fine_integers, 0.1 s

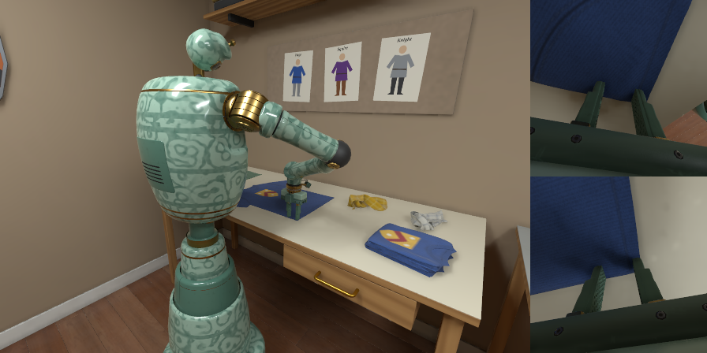R 361 -191 814, 0 0 -100, -1 -100 0, 36. L 288 170 814, 0 0 -100, -86 -51 0, 36. Base. Camera -519 -789 1320, 72 63 -29, 65 -76 -1
36081,-19133,81436,31373,-136,-27,3620,28827,16966,81409,27332,-15476,40,3614,0,0,0

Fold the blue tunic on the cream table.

36080,-19161,81148,31393,-146,-77,3609,28808,17004,81174,27342,-15478,-50,3597,8,-1,0
